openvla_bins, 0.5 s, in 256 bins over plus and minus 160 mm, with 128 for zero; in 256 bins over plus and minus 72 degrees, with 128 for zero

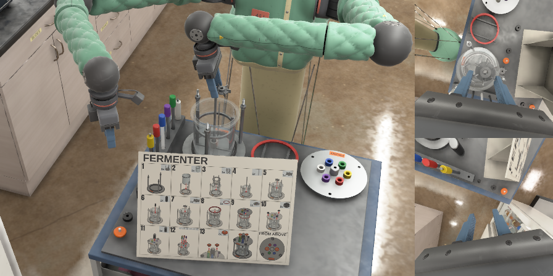R -260 -1 1479, -2 73 68, 29 66 -70, 39. L 26 -149 1650, 22 75 63, -21 67 -72, 48. Base. Camera 1304, 2 -73 -68

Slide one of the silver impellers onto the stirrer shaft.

129 129 128 128 128 128 90 119 133 148 128 133 134 88 128 128 128
